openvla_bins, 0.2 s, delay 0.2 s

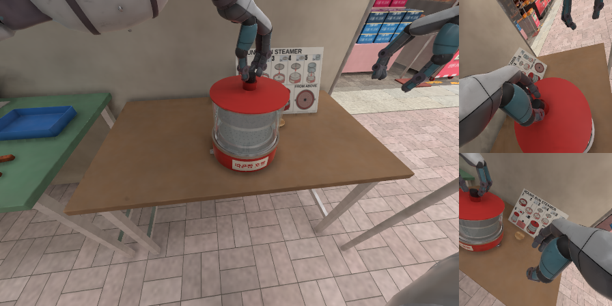R 421 -192 426, -17 72 68, -30 -69 66, 54, tips 21 21 153, 34 95 155, 9 96 154. L 58 -230 470, -1 68 73, -69 52 -50, 30, tips 25 -33 153, 34 -84 155, 8 -82 154. Base. Camera 495, 0 -69 -73

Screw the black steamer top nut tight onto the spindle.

128 128 128 128 128 128 118 128 128 128 128 128 128 128 128 128 127 119 116 126 127 127 135 128 132 128 128 123 128 128 123 128 128 128 128
